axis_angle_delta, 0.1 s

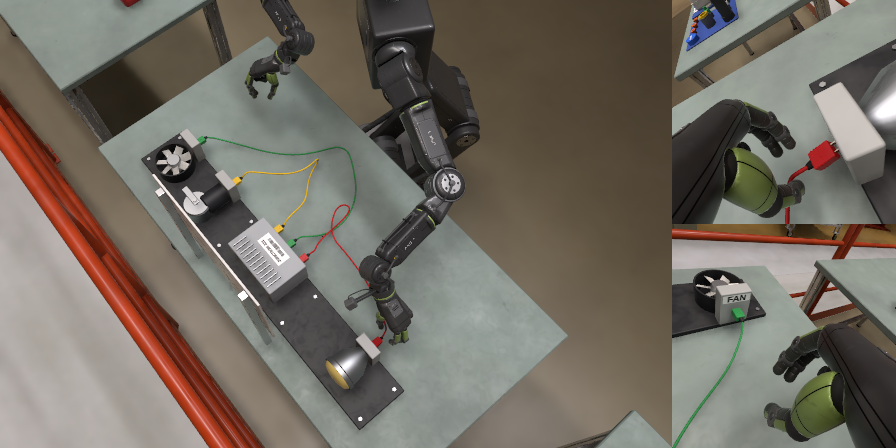R 421 64 174, 16 26 -95, 93 -35 6, 30, tips 15 24 124, 23 69 125, 6 69 125, -10 40 66, -22 39 60. L 179 820 64, 15 10 -98, 55 -83 0, 32, tips 15 -23 124, 24 -71 126, 6 -71 125, -10 -40 66, -21 -39 60. Base. Camera 329 1246 1787, -3 -41 -91, -99 16 -3

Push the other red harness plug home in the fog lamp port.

right position: 0.0 0.0 0.0; rotation: 0.11 -0.99 0.05 0.1; thumb: 0.0 0.0 0.0; index: 0.0 0.0 0.0; middle: 0.0 -0.1 0.0; ring: 0.0 0.0 0.0; little: 0.0 0.0 0.0
left position: 0.4 0.2 -0.1; rotation: 0.46 -0.89 0.07 3.8; gripper: 3.3; thumb: 0.0 0.0 0.0; index: 0.0 0.0 0.0; middle: 0.0 0.0 0.0; ring: 0.0 0.0 0.0; little: 0.1 0.0 -0.1
base: 0.0 0.0 0.0
